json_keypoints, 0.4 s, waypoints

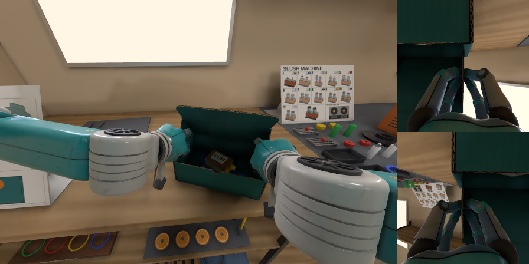R 451 -43 927, 89 4 -45, 28 73 62, 2, tips 0 -7 122, 7 0 123, 0 8 123, -7 0 122. L 439 172 924, 89 3 -45, -34 70 -62, 1, tips 0 8 122, 7 0 122, 0 -6 122, -8 0 122. Base. Head 19 32. Camera 160 29 1142, 80 28 -54, 33 -94 0
{"right": {"points": [343.8, -48.8, 981.0, 447.8, -51.3, 920.3, 453.8, -35.5, 933.7], "thumb": [0.0, -7.3, 122.2], "index": [7.2, 0.0, 122.6], "middle": [0.0, 7.6, 122.7], "ring": [-7.3, 0.0, 122.0]}, "left": {"points": [331.3, 168.3, 977.8, 435.2, 179.7, 917.9, 442.2, 165.0, 930.9], "thumb": [0.0, 7.8, 122.0], "index": [6.6, 0.0, 122.1], "middle": [0.0, -6.4, 122.4], "ring": [-8.4, 0.0, 122.5]}, "base": [0.0, 0.0, 0.000], "head": [0.334, 0.565]}

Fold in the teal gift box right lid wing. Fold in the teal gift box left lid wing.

{"right": {"points": [371.0, -55.5, 1022.5, 460.3, -55.2, 941.7, 467.2, -39.4, 951.9], "thumb": [0.0, 11.9, 108.7], "index": [-21.0, 0.0, 100.5], "middle": [1.0, -21.4, 99.7], "ring": [19.8, 0.0, 100.6]}, "left": {"points": [356.9, 175.7, 1020.5, 446.1, 183.3, 939.9, 454.4, 168.2, 950.2], "thumb": [0.0, -10.9, 109.1], "index": [-22.1, 0.0, 98.9], "middle": [1.0, 22.6, 98.4], "ring": [18.6, 0.0, 102.5]}, "base": [-0.1, 0.0, 0.000]}
